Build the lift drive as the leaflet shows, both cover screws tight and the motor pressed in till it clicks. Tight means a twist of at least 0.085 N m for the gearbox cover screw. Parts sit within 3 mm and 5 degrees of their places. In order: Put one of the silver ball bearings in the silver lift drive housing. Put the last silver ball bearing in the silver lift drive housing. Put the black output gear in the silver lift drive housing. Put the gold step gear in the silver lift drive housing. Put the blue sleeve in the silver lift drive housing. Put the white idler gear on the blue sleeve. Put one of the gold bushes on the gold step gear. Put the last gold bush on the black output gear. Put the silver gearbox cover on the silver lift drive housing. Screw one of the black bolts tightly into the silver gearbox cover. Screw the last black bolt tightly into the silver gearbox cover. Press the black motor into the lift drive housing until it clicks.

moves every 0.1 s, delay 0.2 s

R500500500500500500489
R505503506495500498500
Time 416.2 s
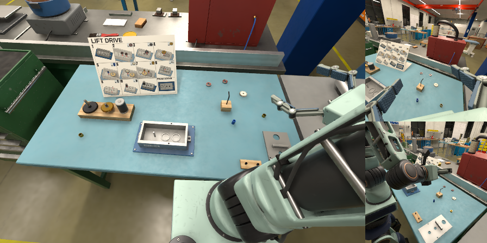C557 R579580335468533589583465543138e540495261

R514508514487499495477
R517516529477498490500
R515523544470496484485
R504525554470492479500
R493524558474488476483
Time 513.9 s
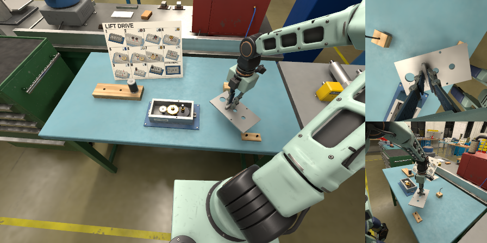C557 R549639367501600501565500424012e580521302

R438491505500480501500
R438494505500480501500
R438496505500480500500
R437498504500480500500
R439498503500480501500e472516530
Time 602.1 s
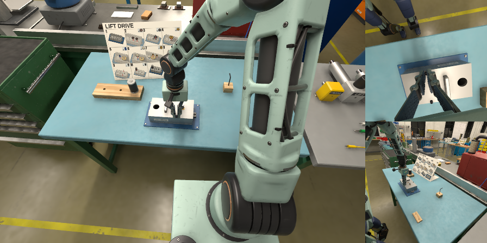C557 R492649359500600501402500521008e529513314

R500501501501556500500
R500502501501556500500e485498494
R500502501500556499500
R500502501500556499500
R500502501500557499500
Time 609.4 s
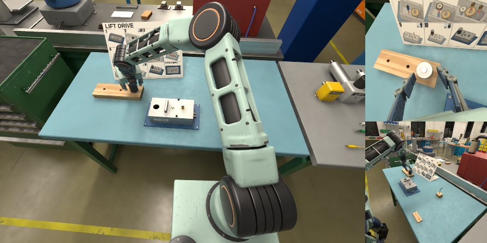C557 R433648406480588543590500543067e516546340

hold
hold
hold
hold
hold
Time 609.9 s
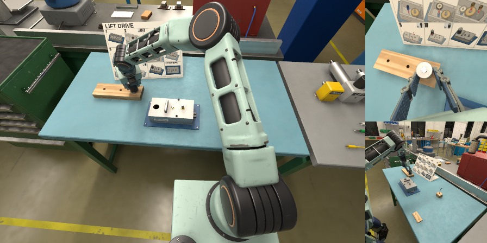C557 R433648406480588543590500543044e516546340

R500498500500500500490
R500496500
R500491500
R500486501
R500481500
R501477498
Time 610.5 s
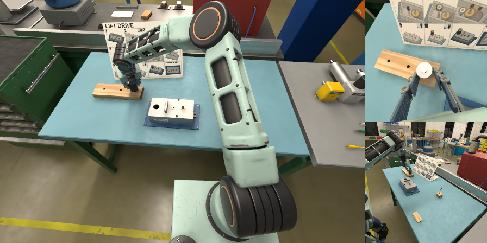C557 R433645406480588543590500543044e517545339

R507474493e512484494
R515472485
R526475475
R534477465500501500500
R539481460
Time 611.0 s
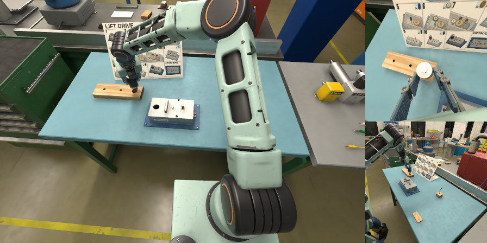C557 R440633399480588543590500543044e525534333

R541484458
R542490458500501499500e525466465
R541496459
R535504464
R526509473499501500500
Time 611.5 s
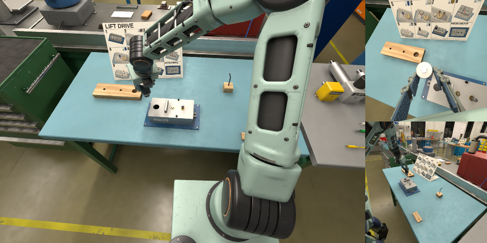C557 R461627377480588544591499541044e538514315

R514511484
R506509494
R500505498
hold
hold
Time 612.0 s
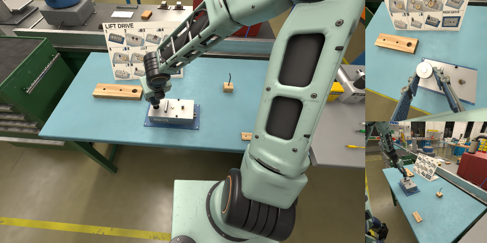C557 R468631369481588543591500541044e539511310

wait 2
R500500500
R500501500
R500503500
R500503499
R500504499
